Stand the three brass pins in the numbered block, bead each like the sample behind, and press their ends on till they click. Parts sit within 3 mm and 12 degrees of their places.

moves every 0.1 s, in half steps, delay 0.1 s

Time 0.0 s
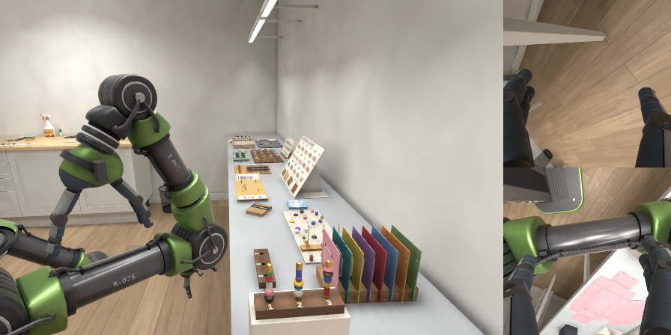C516 R435562359500600500572500569126t500425646i512574647m488574647e468586393 L443708517535588533436548439126t500575645i512426647m488426647e373645450

R499500499 L499498499
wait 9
R497496497 L499496499
R497492497e500496500 L499490499e503490503
R499484499e500488500 L499482499e503482503
R499474499e500480500 L499474499e503470503
R499466499e500470500 L499466499e503462503
R497458497e500462500 L499458499e503454503
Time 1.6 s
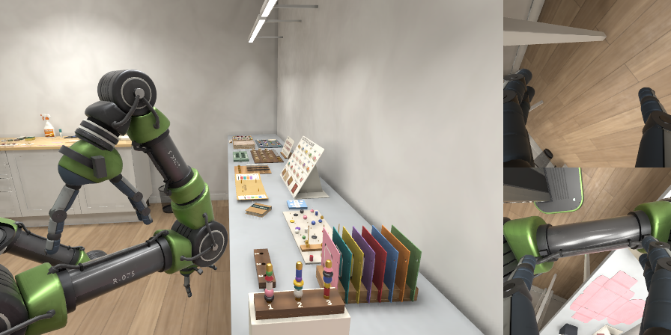C516 R435559359500600500572500569126t500425646i512574647m488574647e468582393 L443705517535588533436548439126t500575645i512426647m488426647e373641450

R497450497e500454500 L499448499e503448503
R499442499e500446500 L499440499e503444503
R499434499e501438499 L499432499e501444501
R499438499e501442499 L499438499e503444503
R497444497e501448499 L499444499e503444503
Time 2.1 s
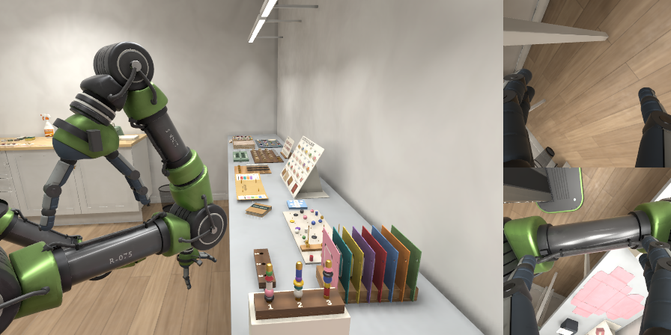C516 R435547360500600500572500569126t500425646i512574647m488574647e468570393 L443693517535588533436548440126t500575645i512426647m488426647e373631449

R499446499e500452500 L499446499e503444503
R499446499e500450500 L499444499e503444503
R499448499e500454500 L499446499e503444503
R497448497e501452499 L499446499e503444503
R497450497e501454499 L499448499e503444503
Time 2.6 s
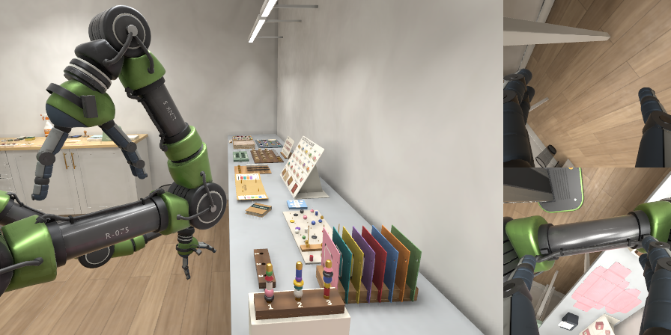C516 R435536360500600500572500569126t500425646i512574647m488574647e468561393 L443683517535588533436548439126t500575645i512426647m488426647e373622449

R497448497e501452499 L499446499e503444503
R499448499e501454499 L499446499e503444503
R499448499e500454500 L499448499e503444503
R499450499e500454500 L499448499e503444503
R497446497e500452500 L499446499e503444503
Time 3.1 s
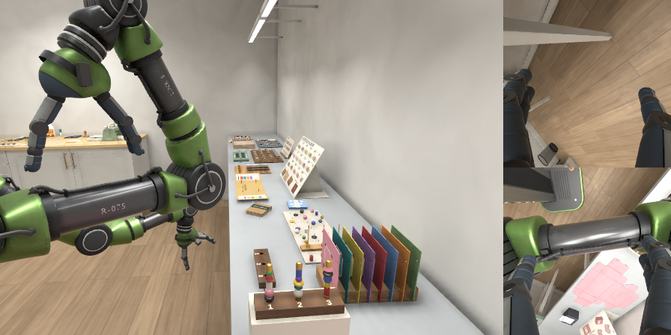C516 R435525360500600500572500569126t500425646i512574647m488574647e468548393 L443671517535588533436548439126t500575645i512426647m488426647e373609449

R497446497e501450499 L499444499e503444503
R497446497e501450499 L499446499e503444503
R499448499e501454499 L499448499e503444503
R499450499e501454499 L499448499e503444503
R499450499e501456499 L499448499e503444503
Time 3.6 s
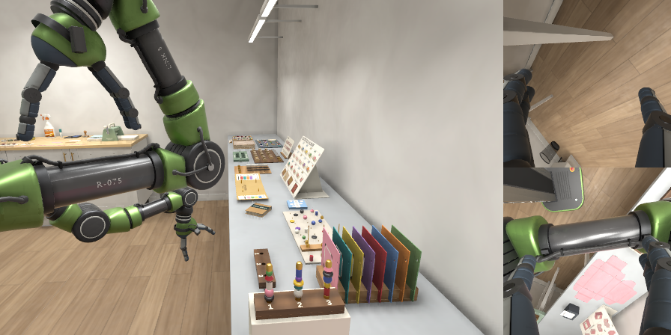C516 R435513359500600500572500569126t500425646i512574647m488574647e468537393 L443660517535588533436548439126t500575645i512426647m488426647e373598449

R499450499e501456499 L499448499e503444503
R497446497e500452500 L497446497e503444503
R497444497e500448500 L497442497e503444503
R497446497e500450500 L497444497e503444503
R497446497e501452499 L499444499e503444503
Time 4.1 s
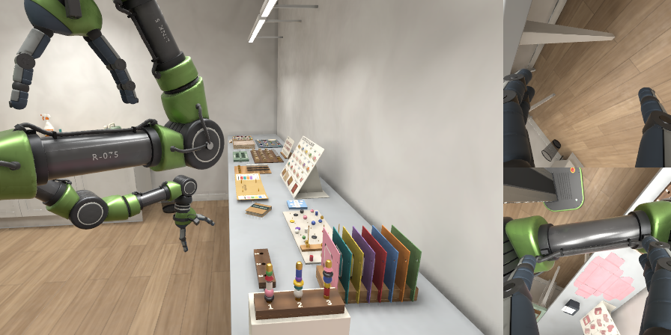C516 R435502360500600500572500569126t500425646i512574647m488574647e468526393 L443649517535588533436548439126t500575645i512426647m488426647e372587449

R500450497e501456499 L500448497e504444504
R500448497e501454499 L500448497e504444504
R499450499e500454500 L500448497e503444503
R497450497e500454500 L499448499e503444503
R497448497e500454500 L499448499e503444503
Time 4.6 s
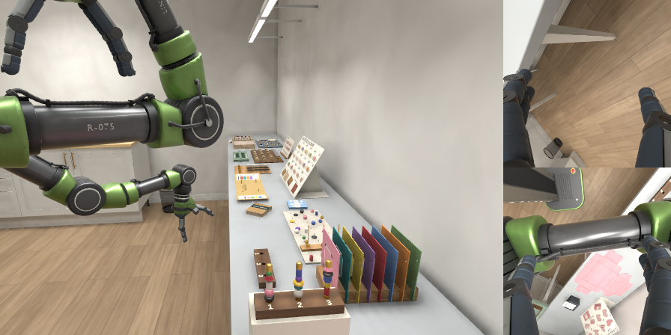C516 R435492359500600500572500569126t500425646i512574647m488574647e468515393 L444638517535588533436548439126t500575645i512426647m488426647e372576449

R497448497e500452500 L497448500e503444503
R497448497e500454500 L499448499e503444503
R499448499e500454500 L499446499e503444503
R499448499e500454500 L499446499e503444503
R499450499e500454500 L499448499e503444503
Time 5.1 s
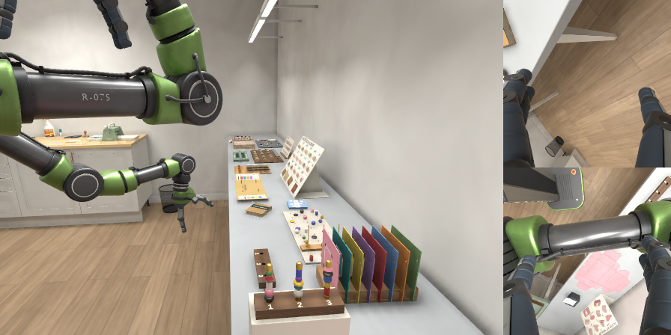C516 R435482359500600500572500569126t500425646i512574647m488574647e468506393 L443628517535588533436548440126t500575645i512426647m488426647e372567449

R497454497e499460499 L497452497e503444503
R497462497e499466499 L497460497e504444504
R497470497e499476499 L497468497e504454504
R497478497 L499478499e504468504
Le504482504
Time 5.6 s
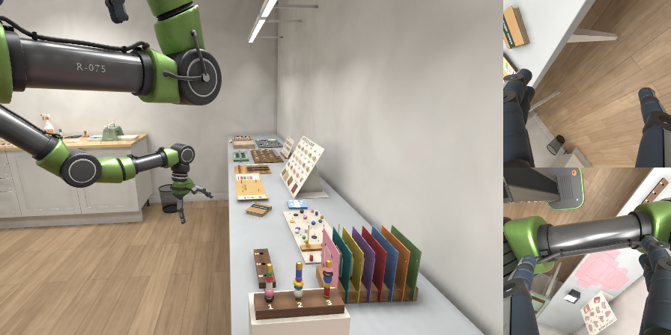C516 R435473359500600500572500569126t500425646i512574647m488574647e468497393 L443619517534588533436548439126t500575645i512426647m488426647e372555449

hold
hold
hold
L507486493503514497500t500492500i500508500m500508500
L518472486507532493500t500488500i500512500m500512500
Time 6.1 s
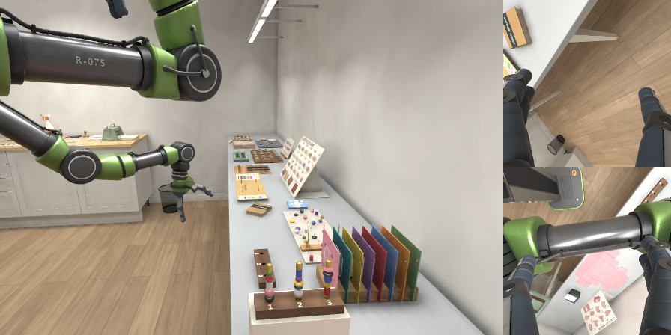C516 R435472360500600500572500569126t500425646i512574647m488574647e468496393 L444617517535588533436548441126t500574646i512428647m488428647e372555449

L528454475511554488500t500488500i500512500m500512500
L534442466512572487500t500489500i500511500m500511500
L532434456515582487500t500489500i500511500m500511500
L529432450516588488500t500489500i500511500m500511500
L517434445518588492500t500489500i500511500m500511500
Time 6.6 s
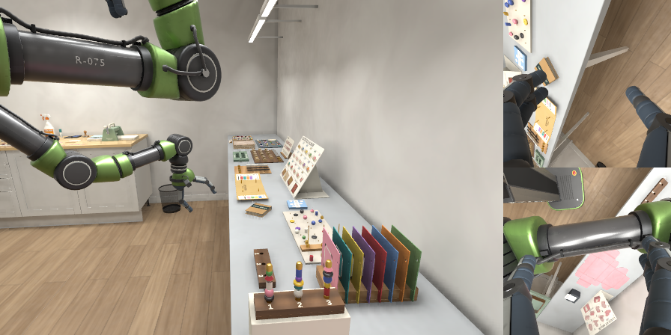C516 R435472359500600500572500569126t500425646i512574647m488574647e468496393 L451606510556581517421558482092t500555646i512446647m488446647e370559445

L509434443521588495500t500489499i500511498m500511498
L494438441521586498500t500489494i500511493m500511493
L486438441523586499500t500489489i500512488m500512488
L476442440524584503500t500488485i500512486m500512486
L466444442526584507500t500489489i500511490m500511490
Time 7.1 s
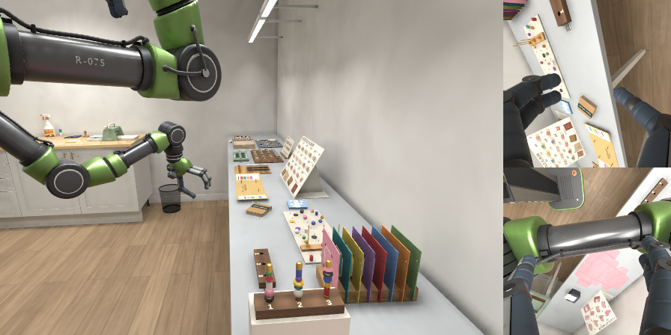C516 R435472359500600500572500569126t500425646i512574647m488574647e468496393 L451593497560580492429557541055t500537636i512465636m488465636e367563440

L456448444526582510500t500489493i500511494m500511494
L449448449527582511500t500489497i500510498m500510498
L442450453529580516500t500490499i500513499m500513499
L436452458531580517500t500497498i500502499m500502499
L429454462531576520500t500488494i500509497m500509497
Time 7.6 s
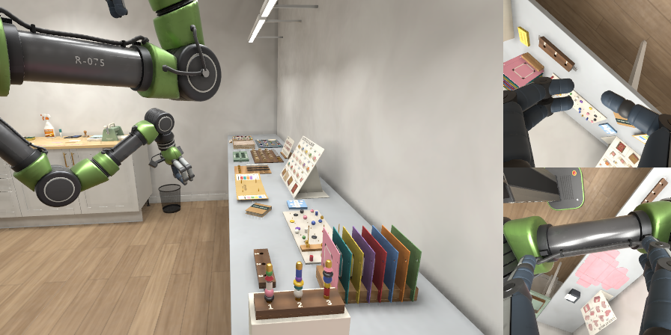C516 R435472359500600500572500569126t500425646i512574647m488574647e468496393 L440582486542588478463538585026t500523629i512480630m488480630e363567435

L426454468532574521500t500496500i500504500m500504500
L434460475528562520500i500504501m500504501
L445468483522548517500i500500501m500500501
L466482490513528512500t500490494i500508496m500508496
Lt500499501i500500501m500500501
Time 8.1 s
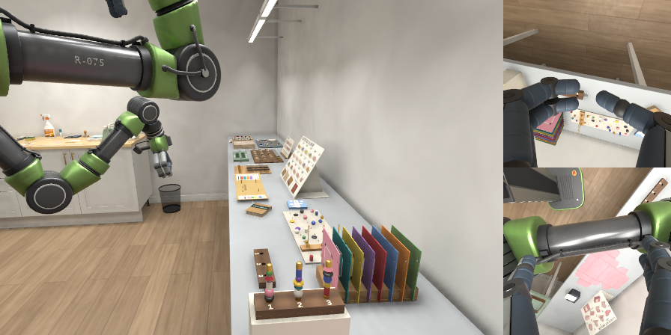C516 R435471359500600500572500569126t500425646i512574647m488574647e468496393 L428575482522596482497519598018t500518629i512484630m488484630e361569432

Lt500494497i500505498m500505498
Lt500504504i500497502m500497502
hold
hold
Li500498501m500498501
L497496497
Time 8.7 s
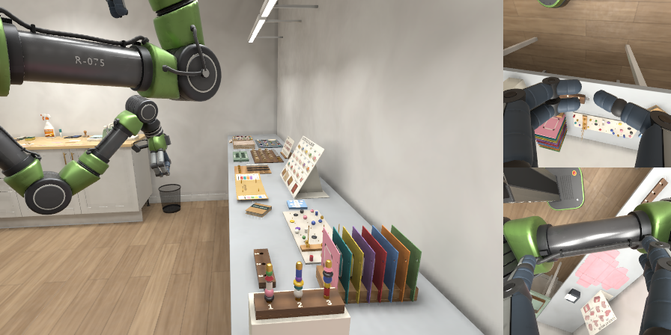C516 R435471359500600500572500569126t500425646i512574647m488574647e468496393 L427575481520596482500518598015t500517630i512485630m488485630e360569432

hold
L497496497
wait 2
B500501498
B502505494
B504511487
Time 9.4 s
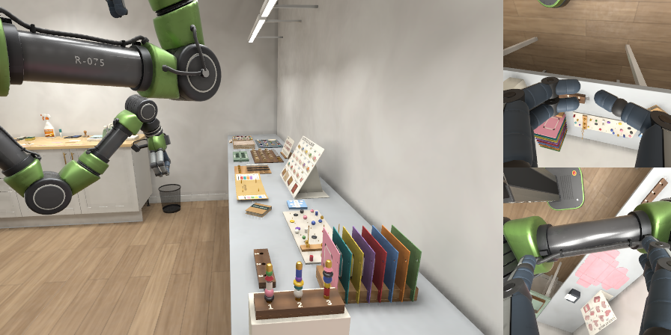C516 R435471359500600500572500569126t500425646i512574647m488574647e468496393 L427575481520596482500518598016t500517630i512484630m488484630e361569432

B506518480
B508524473
B511529466
B513535460
B515540454
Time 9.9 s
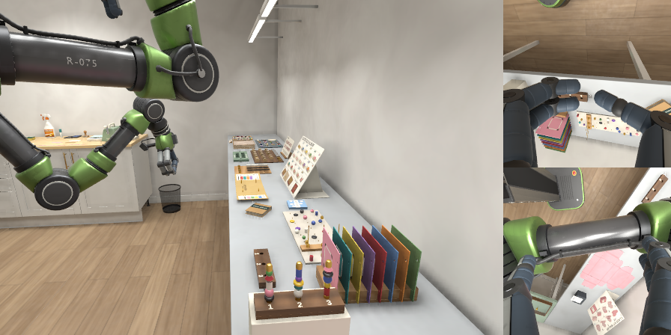C516 R430471363500600500579500562126t500425646i512574647m488574647e466496393 L434575485518596481509518598016t500517630i512484630m488484630e364569444

B517544448
B519548442
B521552438
B523556433
B524560429
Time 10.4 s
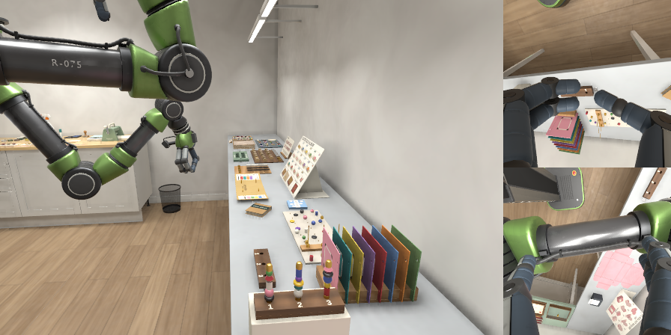C516 R423472370500600500589500546126t500425646i512574647m488574647e464496393 L449574489514596478527518595016t500517630i512484630m488484630e371569460

B525563426
B526565423
B528566421
B529568419
B529569418
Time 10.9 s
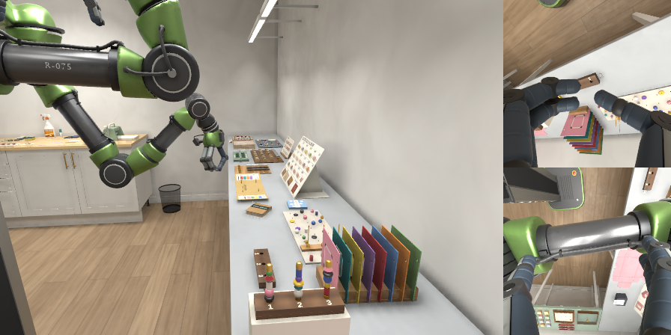C516 R414471384500600500598500520126t500425646i512574647m488574647e460496395 L472574492508596474552518584016t500517630i512484630m488484630e390569485

R501500499 B529570417
B529569417
B529568418
B528567419
B527566421
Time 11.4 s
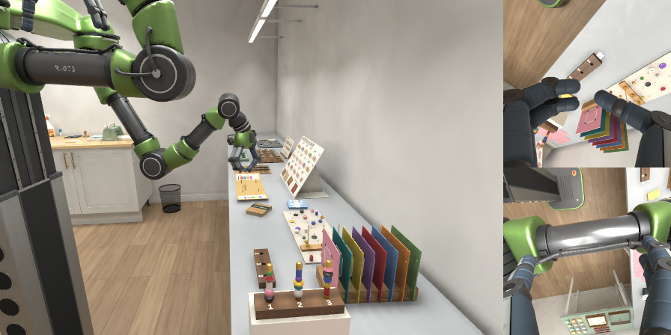C516 R410471402500600500600500490126t500425646i512574647m488574647e457496398 L497575487500596473575518564016t500517630i512484630m488484630e417569505

B526564424
B525562427
B524559431
B522555435
B520551439
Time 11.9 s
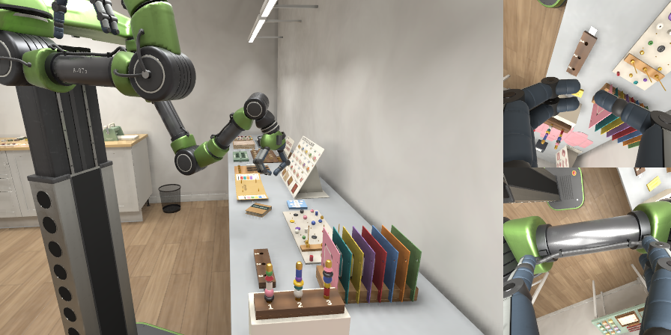C516 R411471419500600500592500461126t500425646i512574647m488574647e454496402 L520575475492596475590518539016t500517630i512484630m488484630e450569516

B518547444
B516542450
B514537456
B512532462
B510527468
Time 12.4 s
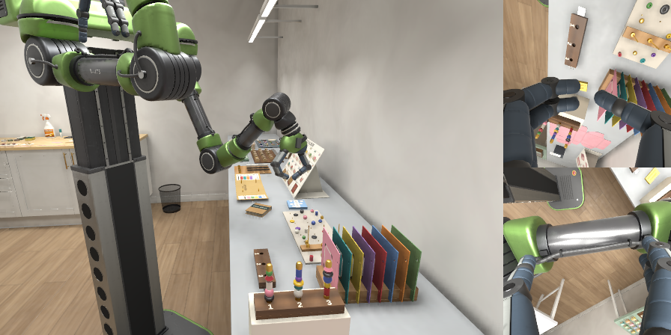C516 R414471429500600500584500445126t500425646i512574647m488574647e453496404 L531575464487596476596518522016t500517630i512484630m488484630e467569517

B508522475
B505516482
B503509489
hold
hold
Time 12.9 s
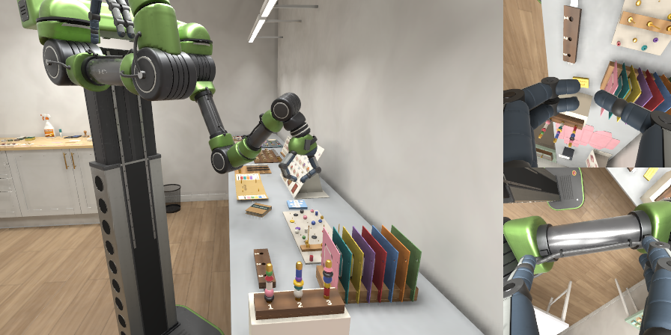C516 R416471434500600500579500438126t500425646i512574647m488574647e453496405 L536575459485596478597518514016t500517630i512484630m488484630e476569517

hold
hold
hold
hold
L513516512503492497500
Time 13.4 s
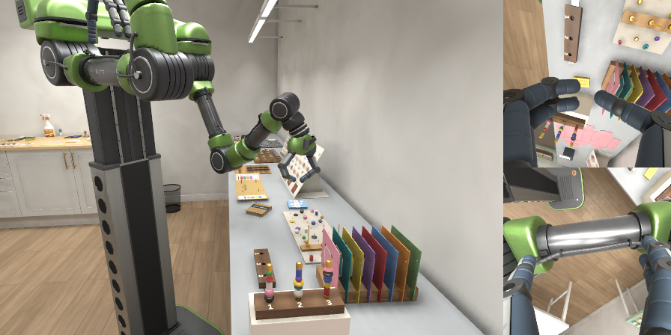C516 R415472433500600500579500438126t500425646i512574647m488574647e453496405 L535575458485596478597518514016t500517630i512484630m488484630e476569517

L528534523506484497500
L546560533511476494500
L560578541514470494500
L567592545515466492500
L570600548518464492500
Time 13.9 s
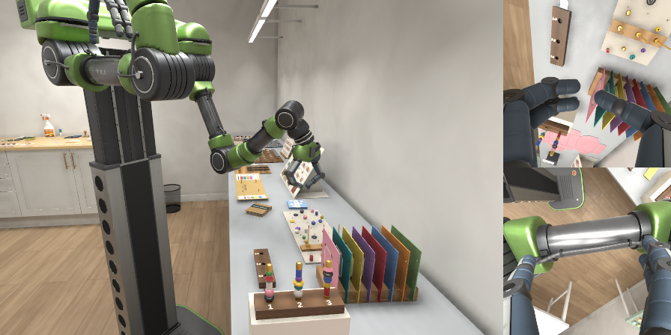C516 R415471433500600500579500438126t500425646i512574647m488574647e453496405 L543585464491598482595514529016t500517630i512484630m488484630e476571520

L569604546518464492500
L566604544518464492500
L564604542519466493500
L560604541518468495500
L547602532514474496500
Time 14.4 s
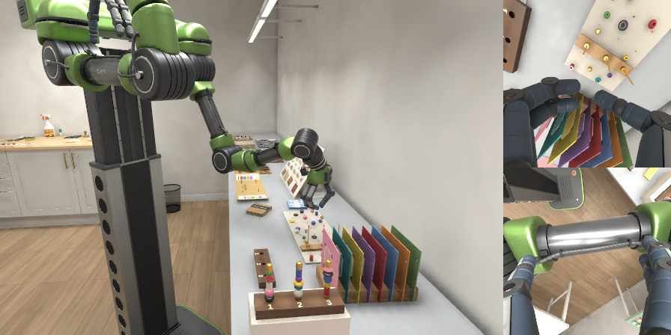C516 R416471433500600500579500438126t500425646i512574647m488574647e453496405 L557605473498600493585506552016t500517630i512484630m488484630e478570521

L532596524508482497500
L515590513506490497500
L505584507
L499576501
L497564500
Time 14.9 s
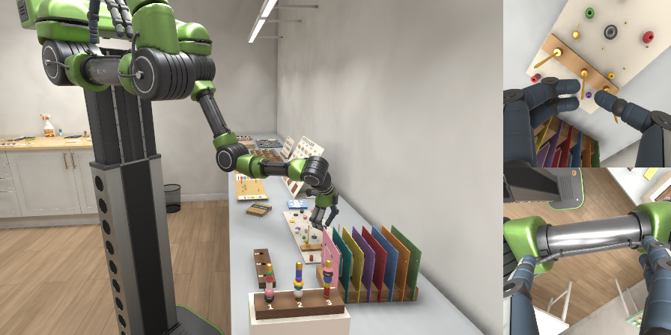C516 R416471433500600500579500438126t500425646i512574647m488574647e453496405 L564626478500600500578500562016t500517630i512484630m488484630e481568520

L497542500
hold
hold
hold
hold
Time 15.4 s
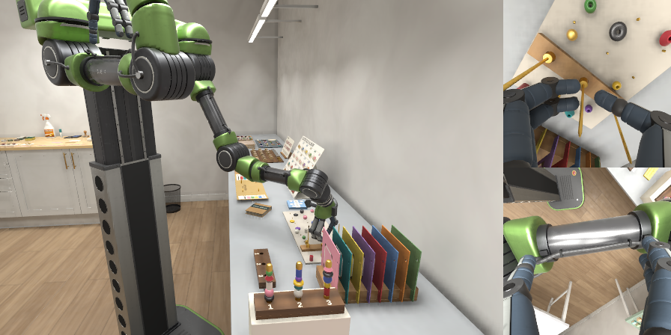C516 R416471433500600500579500438126t500425646i512574647m488574647e453496405 L564635477500600500578500562016t500517630i512484630m488484630e482568519

L497510500
L497522497
L497532497
L499532499
L497524500
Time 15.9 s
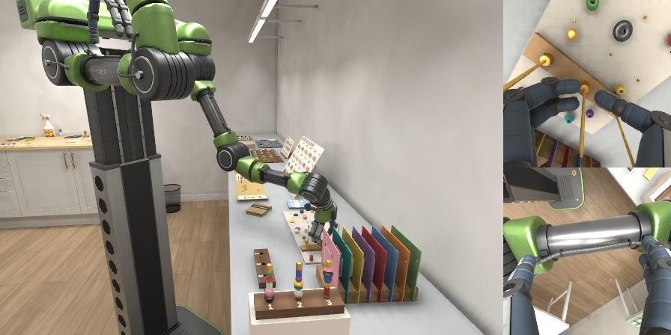C516 R416471433500600500579500438126t500425646i512574647m488574647e453496405 L564640477500600500578500562016t500517630i512484630m488484630e482567518

L497516503
hold
hold
hold
Lt500496500i500504500m500504500
Lt500495500i500505500m500505500
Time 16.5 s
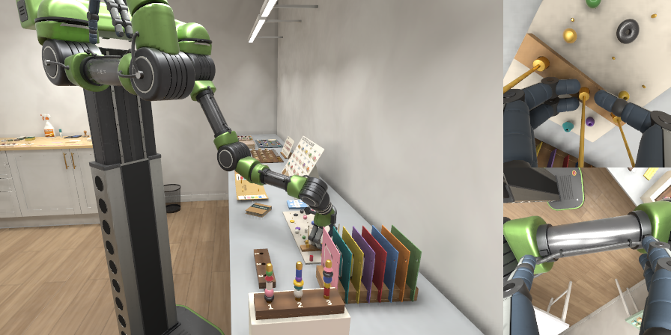C516 R416471433500600500579500438126t500425646i512574647m488574647e453496405 L563642477500600500578500562015t500516630i512485630m488485630e483567518

Lt500495500
Lt500495500i500505500m500505500
Lt500495500i500505500m500505500
Lt500495500i500505500m500505500
Lt500499500i500500499m500500499
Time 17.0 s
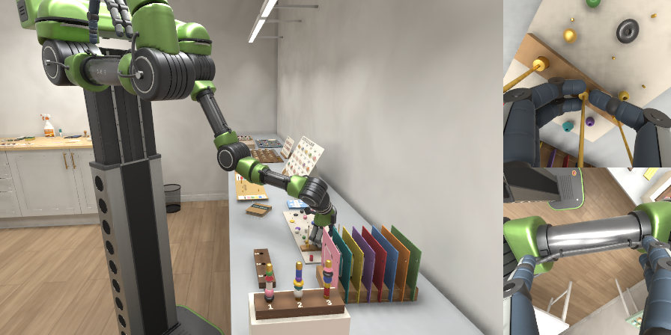C516 R416471433500600500579500438126t500425646i512574647m488574647e453496405 L564642477500600500578500562002t500510630i512491631m488491631e483567518

Lt500498498i500501499m500501499
hold
Lt500497498i500503499m500502499
hold
hold
